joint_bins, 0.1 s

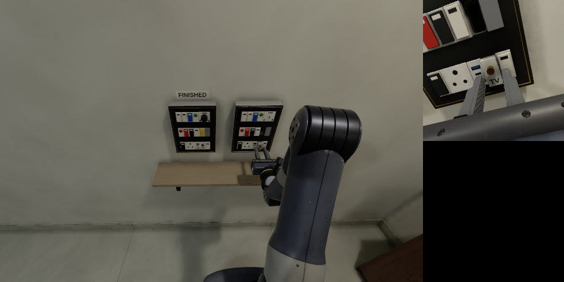R joints 15 41 120 -16 -74 5, 569 -78 951, 100 0 4, 0 -100 0, 28. Torso joints 423. Base. Camera 26 152 1459, 77 -1 -64, -2 -100 0

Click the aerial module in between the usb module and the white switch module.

127 126 129 129 131 128 64 128 128 128 128
